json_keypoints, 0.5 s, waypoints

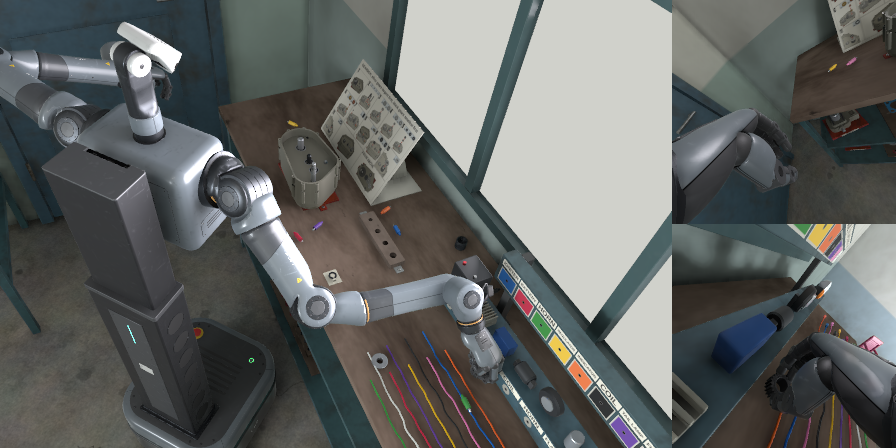R 141 -825 48, 0 0 -100, -50 -87 0, 26, tips 16 24 124, 25 67 125, 6 66 125, -14 43 56. L 500 399 173, 1 -1 -100, -98 17 -1, 22, tips 17 -27 124, 25 -66 124, 6 -66 125, -13 -40 66. Base. Camera -636 -746 1303, 61 26 -75, 45 -89 5
{"right": {"points": [140.8, -824.8, 167.5, 152.5, -805.3, 47.4, 129.3, -845.2, 47.6], "thumb": [16.4, 23.7, 123.6], "index": [25.3, 66.5, 124.8], "middle": [5.6, 66.1, 124.6], "ring": [-13.5, 42.6, 56.1]}, "left": {"points": [498.9, 400.1, 293.5, 478.7, 402.8, 173.3, 520.4, 395.5, 173.6], "thumb": [16.6, -27.3, 124.0], "index": [25.3, -66.4, 124.2], "middle": [5.6, -65.9, 124.8], "ring": [-13.1, -40.5, 66.4]}, "base": [0.0, 0.0, 0.000]}

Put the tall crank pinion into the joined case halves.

{"right": {"points": [169.2, -805.8, 278.4, 176.1, -791.7, 158.4, 162.5, -819.7, 158.4], "thumb": [17.5, 37.3, 120.8], "index": [24.3, 59.6, 123.0], "middle": [5.6, 60.8, 123.2], "ring": [-13.4, 42.2, 56.3]}, "left": {"points": [498.7, 400.8, 293.3, 478.3, 403.5, 173.1, 520.4, 396.1, 173.4], "thumb": [17.2, -26.7, 123.4], "index": [25.6, -66.7, 123.9], "middle": [5.6, -65.8, 124.4], "ring": [-13.3, -40.4, 65.8]}}
